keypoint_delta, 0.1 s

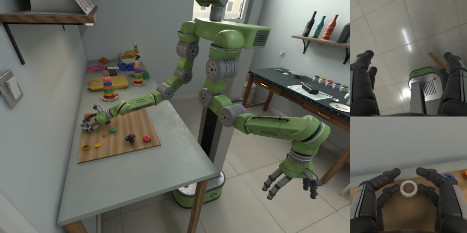R -515 627 806, -89 42 -17, -18 0 98, 28, tips 18 -22 146, 18 22 146, -18 26 146, -18 -26 147. L 434 540 345, 9 98 -17, -100 9 1, 126, tips 18 74 147, 18 -74 147, -18 -74 147, -18 74 147. Base. Camera 664, 2 56 83, 100 -4 0

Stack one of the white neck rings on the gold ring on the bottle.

R501497501498500504500500494t500501499i500496499m500495499r500507499 L500500500500500500500500500 B500500500
